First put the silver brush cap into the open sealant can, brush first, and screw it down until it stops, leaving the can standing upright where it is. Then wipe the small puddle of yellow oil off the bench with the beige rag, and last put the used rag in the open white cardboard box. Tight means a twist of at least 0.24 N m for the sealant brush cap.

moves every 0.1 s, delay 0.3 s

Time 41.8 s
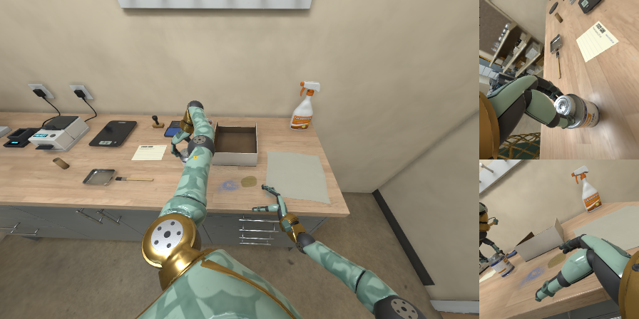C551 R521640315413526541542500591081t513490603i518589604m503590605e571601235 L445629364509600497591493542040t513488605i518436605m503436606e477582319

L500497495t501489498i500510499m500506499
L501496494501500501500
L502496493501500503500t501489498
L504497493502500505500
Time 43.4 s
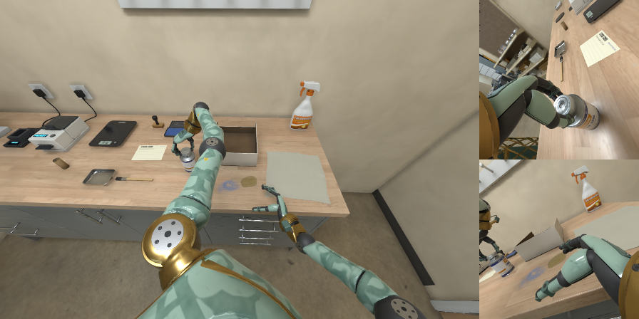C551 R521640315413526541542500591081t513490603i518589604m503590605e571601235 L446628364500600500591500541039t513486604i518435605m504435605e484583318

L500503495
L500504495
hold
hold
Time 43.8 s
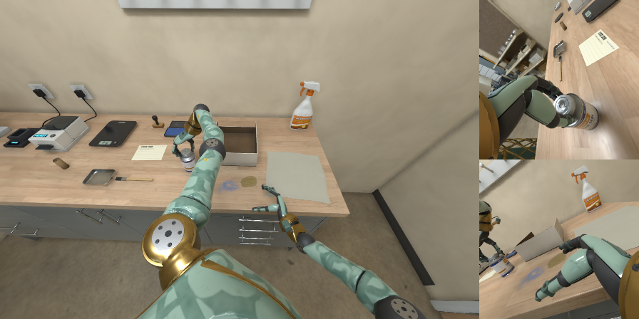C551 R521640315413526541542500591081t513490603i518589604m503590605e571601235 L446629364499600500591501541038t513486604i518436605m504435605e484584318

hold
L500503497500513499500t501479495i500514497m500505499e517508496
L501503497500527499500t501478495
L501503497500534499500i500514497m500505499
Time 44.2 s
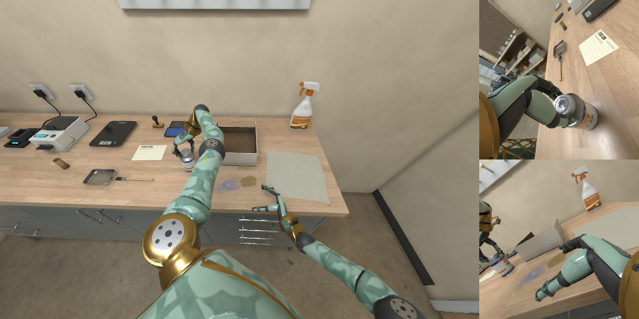C550 R521640315413526541542500591081t513490603i518589604m503590605e570601235 L445630364499600500591501541038t513486604i518436605m504436605e484584319

L501504497500538499500i499515497
L501504498500541500500t499478495e525494489
L501504499500543500500e517486492
L500504499500543500500e507476496
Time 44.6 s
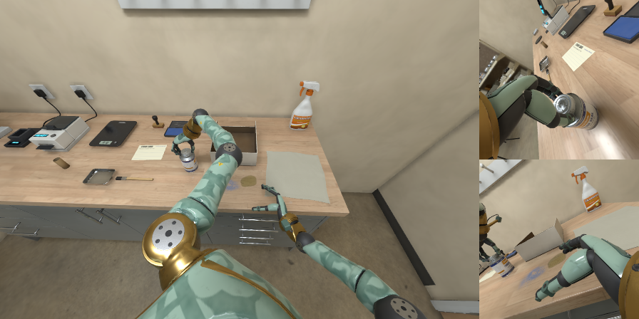C550 R521640315413526541542500591081t513490603i518589604m503590605e570601236 L445629364501600500600499502038t515486604i518436605m503436604e495585316

L500504497500540501500e499473499
L500504497499539501500e493482502
L500504497499541500500e486490506
L500504498500542500500t497478495e482496508
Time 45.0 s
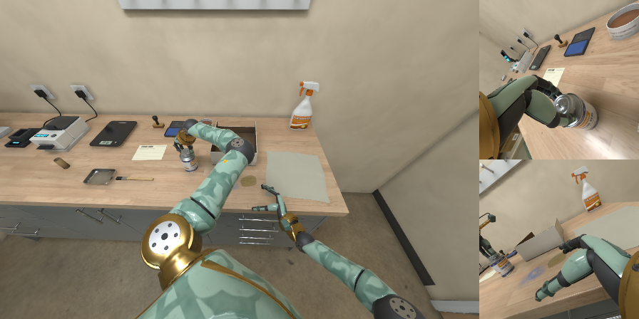C550 R521640316413526541542500591081t513490603i518589604m503590605e570601237 L446629364501600500582500442038t515486604i517436605m503436604e502577313

L500504498500543500500e476499510
L499504498500543500500e474503510
L499504498500543500500
L500504498499543500500
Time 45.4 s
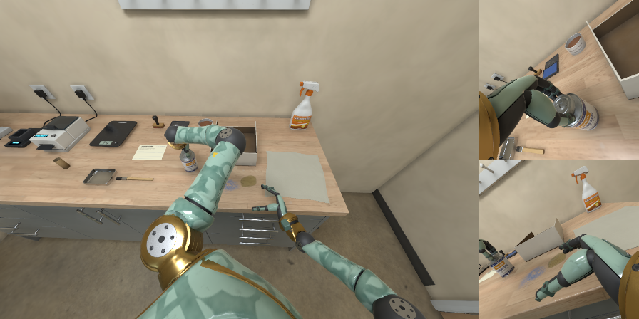C550 R521640316413526541542500591081t513490603i518589604m503590605e570601237 L446630364500600500534500406038t515486604i517436605m503436604e497571315

L500504498499543500500
L499504498500543500500
L499504498500543499500e464514502
L499503497500537500500
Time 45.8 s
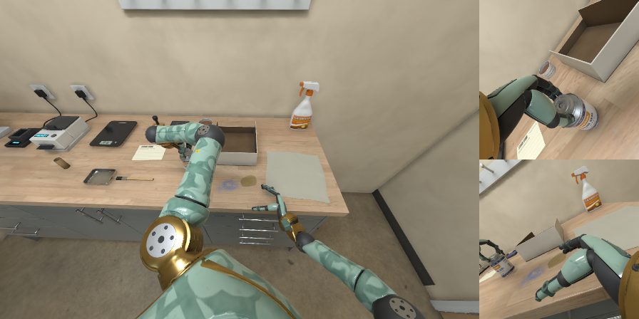C550 R521640316413526541542500591081t513490603i518589604m503590605e570601237 L446630364499600500471499404038t514486604i517436605m503436604e484571319

L499500497500521500500
L500496498500507500500
L501492498500502500500
L501489497
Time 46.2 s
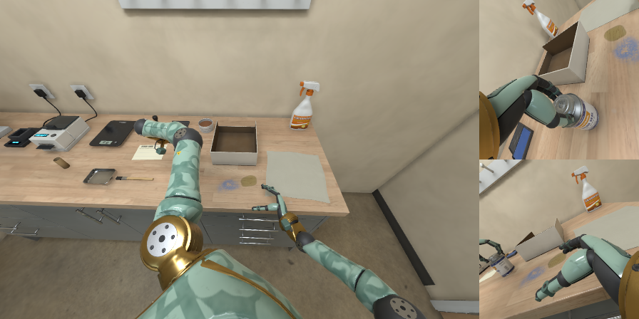C550 R521640316413526541542500591081t513490603i518589604m503590605e570601236 L446629363500600500425500434038t513486604i517436605m503436604e470575320

L501487496
L501487495
L500489496
L500493498
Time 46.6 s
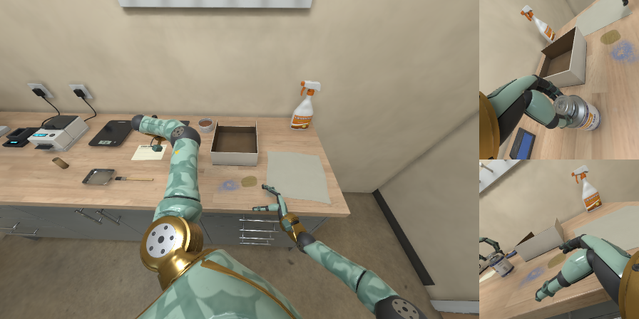C551 R522640315413526541542500591081t513490603i518589604m503590605e571601234 L446626362500600500423500436038t510485604i517436605m503435605e469573318

L500497498
Lt503479495i500515497m501507499
hold
hold
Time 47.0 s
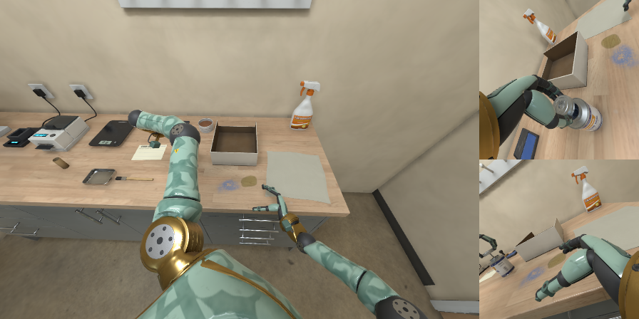C550 R522640315413526541542500591081t513490603i518589604m503590605e571601235 L446622362500600500423500437038t510485604i517436605m503435605e469571318

Lt504479495
hold
L501500499
hold
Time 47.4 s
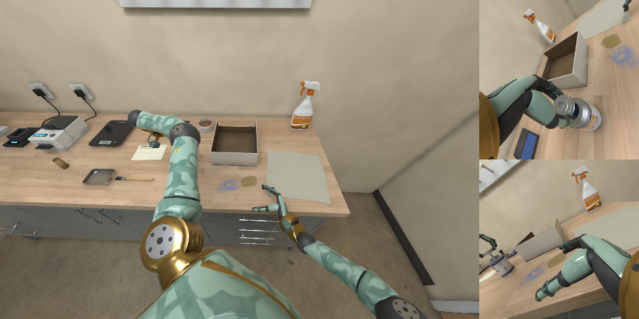C551 R522640315413526541542500591081t513490603i518589604m503590605e571601235 L446622362500600500423500437038t510485604i518436605m504435605e470571318

hold
Lt504479495
hold
hold
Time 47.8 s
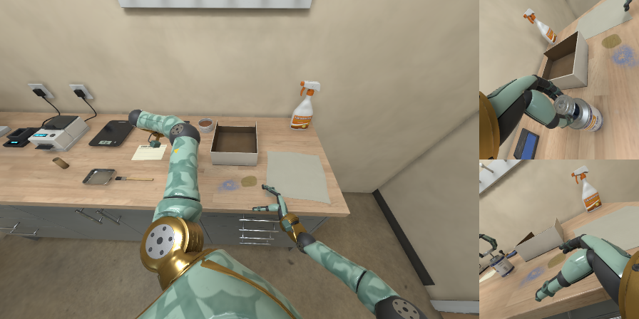C551 R522640315413526541542500591081t513490603i518589604m503590605e571601235 L447622363500600500423500437038t511485604i518436605m504435605e469571318

L500499498500487500500t503480496i499514497m500506499
L500500498500469500500t502481496e525497501
L501500498500459500500m500505499
L501500498500457500500i499513497
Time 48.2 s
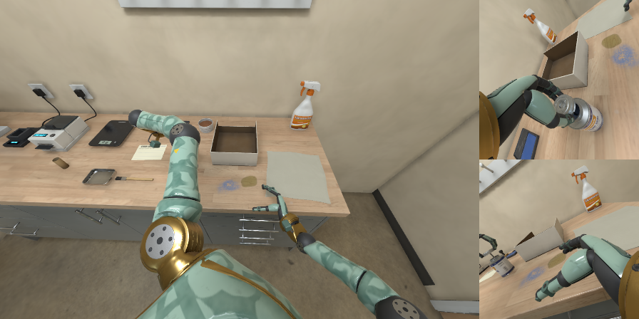C551 R522640315413526541542500591081t513490603i518589604m503590605e571601235 L446622363500600500425500434038t513486604i518436605m504435605e469571318

L501500498500457500500t502482496e535502495
L500500498500457500500
L499501498500457501500
L499501499500457500500e529510491
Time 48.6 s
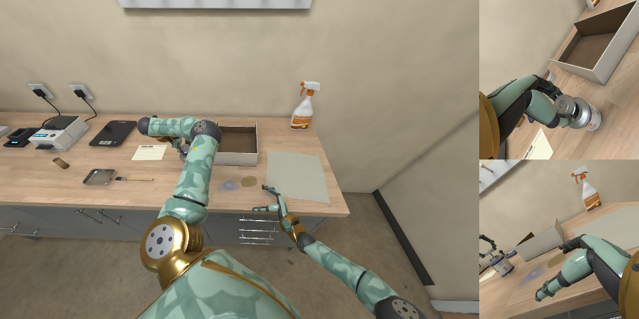C551 R522640315413526541542500591081t513490603i518589604m503590605e571601235 L447623363500600500476500403038t513486604i518436605m503435605e483568317

L499500499500457500500
L499500499500457500500
L499500499501470500500
L499500499501488501500
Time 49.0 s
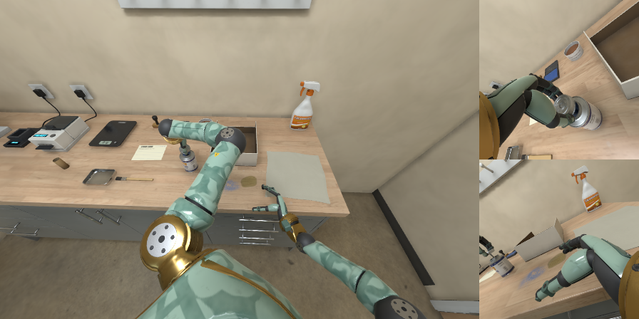C551 R521640315413526541542500591081t513490603i518589604m503590605e571601235 L446623363500600499541499409038t514486604i518436605m503435605e497570313

hold
hold
L500499497
hold
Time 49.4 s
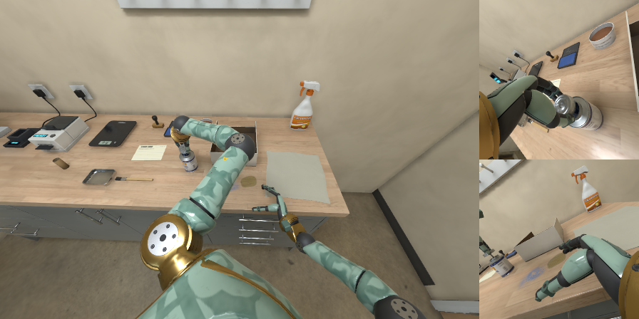C551 R521640315413526541542500591081t513490603i518589604m503590605e570601235 L445623363499600500570500429038t514486604i518436605m503435605e503573311

L501500498t501480496i500514498
L500504498500500499500m501506498
L499508497i499514497
L499509497501500499500
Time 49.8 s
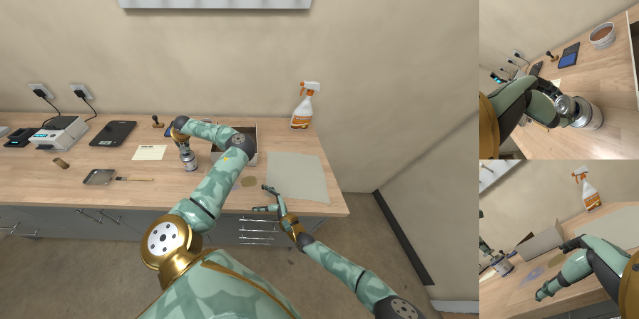C551 R521640315413526541542500591081t513490603i518589604m503590605e571601235 L446623363499600500570500429038t514486604i518436605m503435605e503573311

L499508498
L499507498e498509502
L500505498e498509502
L500504497
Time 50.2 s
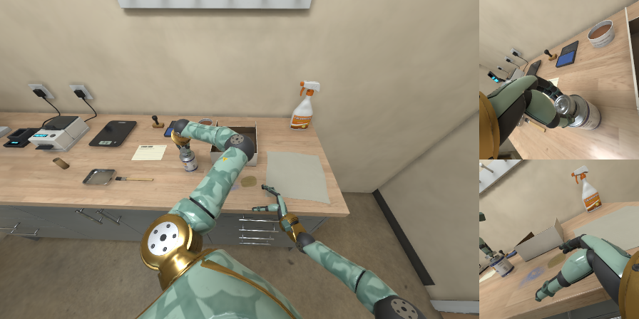C551 R521640315413526541542500591081t513490603i518589604m503590605e571601235 L446627363501600500570500429038t513486605i517436605m504436605e503574311

L500504497
L500504498
L500504498
L500505498
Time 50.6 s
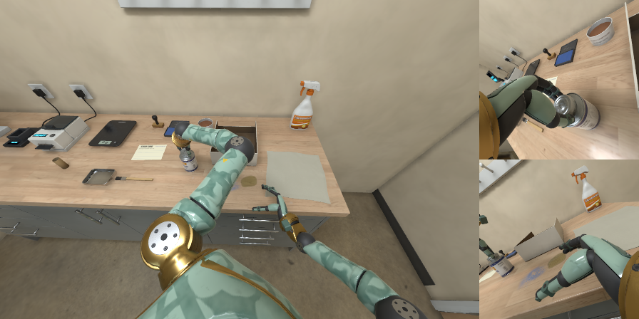C551 R521640315413526541542500591081t513490603i518589604m503590605e571601235 L446629363501600500570500429038t513486605i517436605m504436605e503576312

hold
L500505499
hold
hold
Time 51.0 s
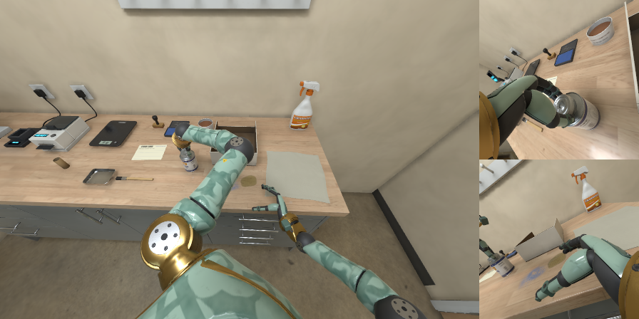C550 R521640315413526541542500591081t513490603i518589604m503590605e570601236 L445629364500600501570500429038t513486605i517436605m504436604e502576313

L499505500498514500500t501478495
L500505500498529500500t501477495i500514498e490498505
L500505499499534500500t499477495e486502507
L499505499499535500500e482501508
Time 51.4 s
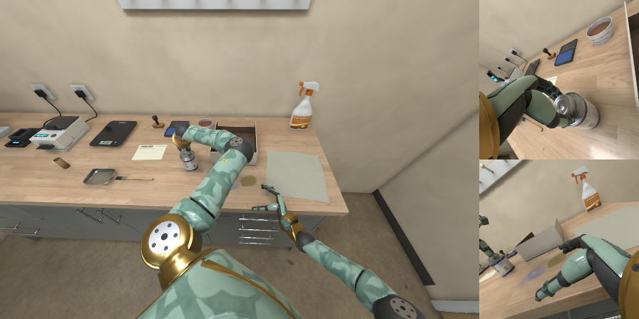C550 R521640316413526541542500591081t513490603i518589604m503590605e570601237 L445629364500600501568500427038t513486605i517436605m504436604e502577314

L500505499499536500500e478502509
L500505499500533500500e478504508
L499505498500521500500
Lt497479495
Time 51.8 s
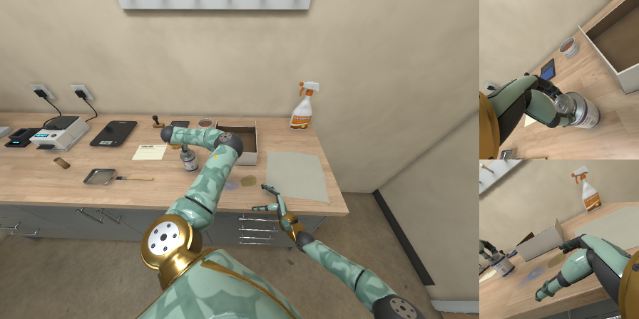C550 R521640316413526541542500591081t513490603i518589604m503590605e570601237 L445630364500600499524499403038t515486605i517436605m504436604e496575316

L500505499
hold
hold
L500503499t496481496m500504500
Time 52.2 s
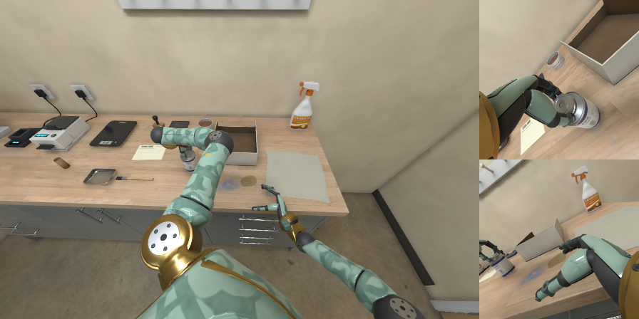C550 R521640316413526541542500591081t513490603i518589604m503590605e570601237 L445630364500600500500500400038t515486605i517435605m504436604e490576318

L500500499t495482496i500514498
L500499499i500513498
L501497499499497500500t498483496
L501497498499481500500t501483497i499512498
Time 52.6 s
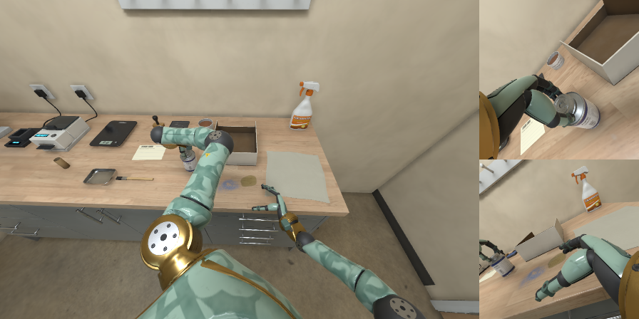C550 R521640316413526541542500591081t513490603i518589604m503590605e570601237 L445629364500600500500500400038t514486605i518435605m503435605e490576318

L501498497500462500500
L501499496501454500500t504484497e528505489
L501499497500453500500e521511491
L500499498500454500500t504484497
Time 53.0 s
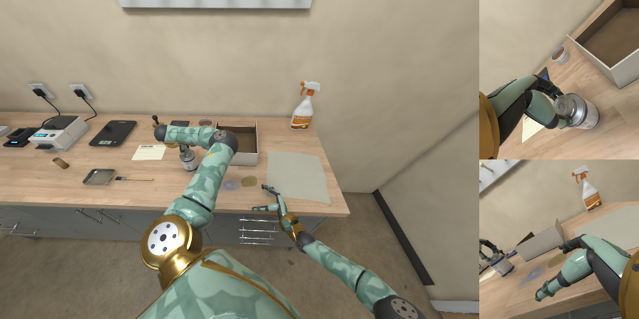C551 R522640315413526541542500591081t513490603i518589604m503590605e571601235 L446629363500600498521498402038t509486604i518436605m503435605e493574316

L499499499501457500500
L498499498501471501500
hold
hold
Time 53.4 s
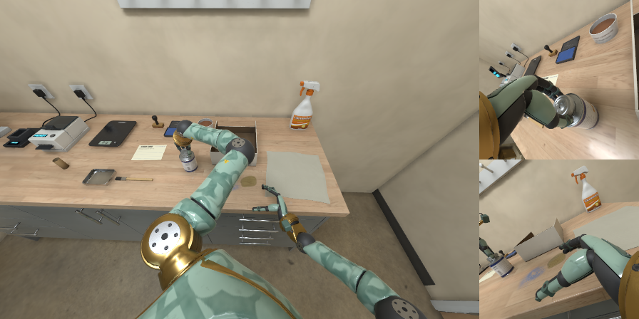C550 R521640315413526541542500591081t513490603i518589604m503590605e570601235 L446628363501600499579498438038t511486604i518436605m503435605e503577312

hold
L501501497
L501502497
L500502498
